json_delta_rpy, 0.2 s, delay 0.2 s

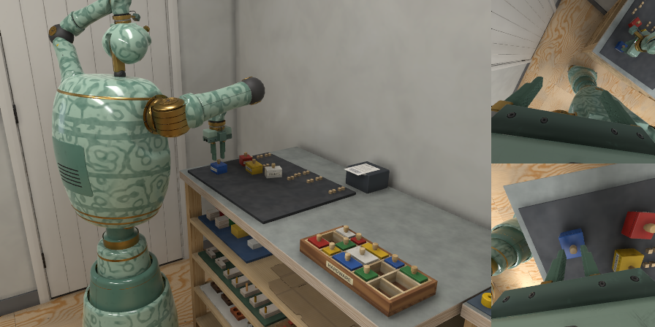R 462 -57 80, 0 -1 -100, 96 -28 1, 28. L 287 240 485, 10 0 -100, 0 -100 0, 110. Base. Camera -803 -1235 680, 73 59 -34, 63 -78 -1

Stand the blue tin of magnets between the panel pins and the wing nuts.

{"right": {"position": {"x": 0.5, "y": -0.1, "z": -3.3}}}
